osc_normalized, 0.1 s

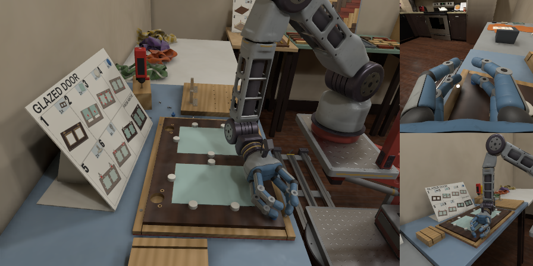R 584 399 875, -30 93 -23, 95 31 1, 20, tips 18 -18 147, 18 18 147, -18 17 146, -18 -18 147. Base. Camera 801 875 1356, -3 -85 -53, -100 0 5

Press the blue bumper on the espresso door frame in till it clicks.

[-0.001, -0.001, 0.063, 0.000, 0.000, 0.000, 0.68, 0.000, 0.000, 0.000, 0.000, 0.000, 0.000, 0.000, 0.007, 0.000, 0.000, 0.000, 0.000, 0.000, 0.000, 0.000]
